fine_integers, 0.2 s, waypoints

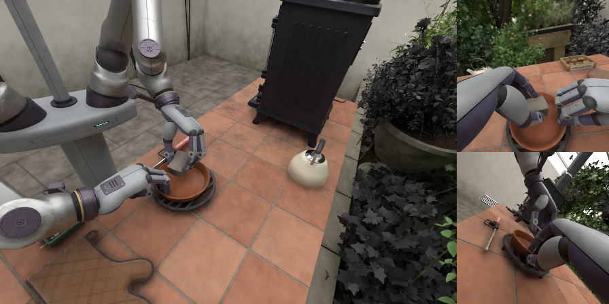R 607 91 42, -2 58 -81, -4 81 58, 1, tips 16 46 136, 24 63 138, 6 63 137, -13 68 133. L 606 165 94, 32 -36 -88, -87 -49 -12, 32, tips 17 -24 137, 24 -73 138, 5 -72 138, -13 -68 134. Camera 950 -12 478, -53 53 -66, 65 76 10
60674,9105,4205,650,-29789,-9546,66,1648,4610,13570,2352,6343,13755,550,6310,13731,-1330,6795,13341,60608,16539,9378,24926,-15103,7157,3170,1697,-2433,13733,2437,-7261,13820,550,-7245,13836,-1328,-6784,13396

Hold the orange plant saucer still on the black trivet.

60683,9099,4198,640,-29774,-9549,0,1677,6072,13049,2252,5348,13373,550,6008,13491,-1331,6592,13292,60859,16170,7477,24928,-15102,7150,1617,1619,-2962,13639,2437,-7051,13778,550,-7117,13729,-1336,-6587,13335
